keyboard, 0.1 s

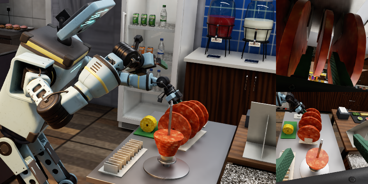R 73 355 1425, 50 43 75, 86 -36 -36, 110. L 308 741 2020, 62 71 -35, 50 -2 86, 32. Base. Camera 869, 2 30 95, 100 -5 0

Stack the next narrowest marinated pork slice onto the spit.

L> x32
